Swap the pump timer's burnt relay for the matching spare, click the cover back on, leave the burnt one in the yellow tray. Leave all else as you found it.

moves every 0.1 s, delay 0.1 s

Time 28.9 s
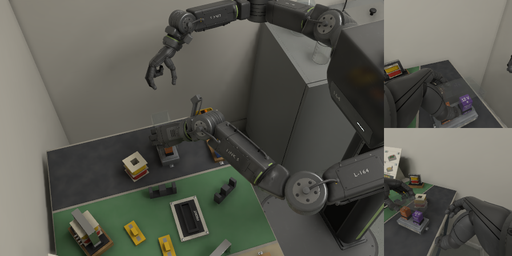C552 R475729473516583447405500470050t512507604i520570605m505570605r492534556l482533550e557702537 L478739430483580557596500529048t513491604i517431605m503431605r489431602l476431592e566708361

L502520500
L502516500
L502513500
hold
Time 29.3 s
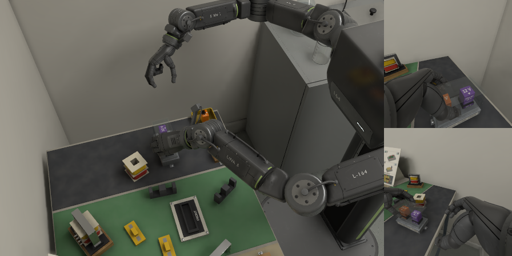C552 R475729474517583447405500470050t512507604i520570605m505570605r492534556l482533550e557702538 L478747430483580557596500529048t513491604i517431605m503431605r489431602l476431592e567712362

hold
hold
hold
L501505499
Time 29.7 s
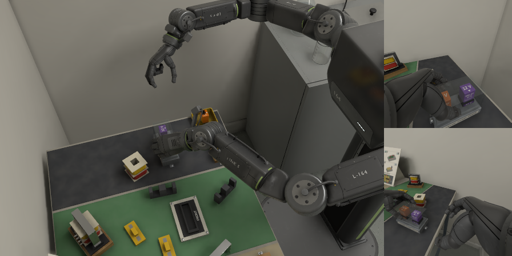C552 R475729474517583447405500470050t512507604i520570605m505570605r492534556l482533550e557702538 L478749430483580557596500529048t513491604i517431605m503431605r489431602l476431592e567713363

L501508499
L501512499
L501514499t500460488l500503500
L501514500
Lt502460488i499522496r500505500l500502500
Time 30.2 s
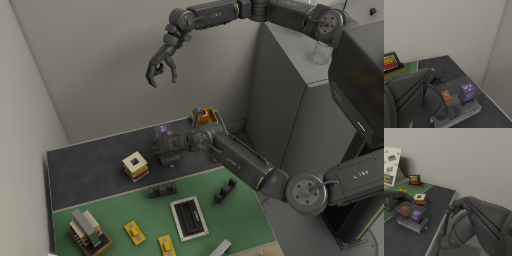C552 R476729474516583447405500470050t512507604i520570605m505570605r492534556l482533550e557702537 L478749430482580558596501528048t514491604i518431605m503431605r490431602l477431592e567713363

hold
hold
L501508500
L501504500
L501499500
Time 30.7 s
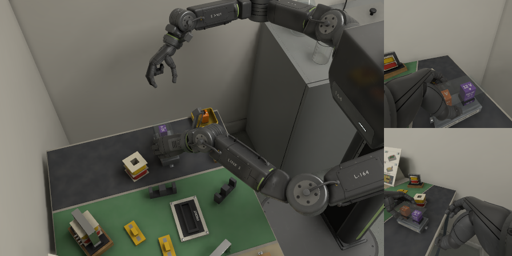C552 R476729474516583447405500470050t512507604i520570605m505570605r492534556l482533550e557702537 L478750430482580558596501528048t516491604i518431605m504431605r490431602l477431592e567713363

L501496500
L501495500
hold
hold
